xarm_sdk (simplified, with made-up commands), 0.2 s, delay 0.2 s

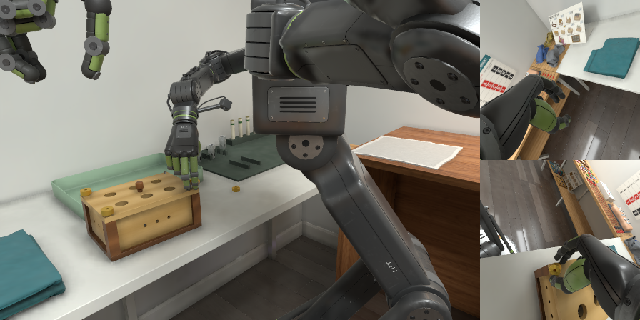R 271 25 883, 0 -1 -100, -24 97 -1, 31, tips 14 22 124, 23 68 125, 6 68 125, -10 41 62, -22 41 56. L 206 483 1180, 0 0 -100, -94 -35 0, 34, tips 15 -23 124, 23 -71 126, 6 -71 125, -10 -40 66, -22 -39 60. Base. Camera -26 768 1192, 22 -92 -31, -97 -22 -3
right.set_servo_cartesian([270.9, 25.1, 882.6, -179.5, 0.1, -166.1])
right.set_gripper_position(272)
right.move_thumb(14.3, 22.2, 124.2)
right.move_index(23.4, 67.9, 124.9)
right.move_middle(6.0, 68.0, 124.6)
right.move_ring(-9.9, 40.7, 62.2)
right.move_little(-22.2, 40.6, 55.6)
left.set_servo_cartesian([205.9, 483.0, 1179.7, -179.8, 0.0, -69.4])
left.set_gripper_position(299)
left.move_thumb(15.5, -22.5, 124.1)
left.move_index(23.4, -71.4, 125.6)
left.move_middle(6.1, -71.2, 125.1)
left.move_ring(-10.0, -40.2, 65.9)
left.move_little(-21.7, -39.3, 59.7)
base.move(0.0, 0.0, 0.0)

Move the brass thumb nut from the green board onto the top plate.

right.set_servo_cartesian([272.7, 26.5, 882.9, -180.2, -0.1, -126.1])
right.set_gripper_position(274)
right.move_thumb(14.9, 23.4, 124.2)
right.move_index(23.4, 68.8, 125.7)
right.move_middle(6.0, 69.3, 125.1)
right.move_ring(-9.9, 39.7, 65.2)
right.move_little(-21.8, 40.5, 57.1)
left.set_gripper_position(297)
left.move_thumb(16.0, -23.0, 124.1)
left.move_index(23.5, -71.9, 125.6)
left.move_middle(6.1, -71.4, 125.1)
left.move_ring(-10.1, -40.4, 65.5)
left.move_little(-21.5, -39.3, 59.8)
base.move(0.0, -0.2, 0.0)
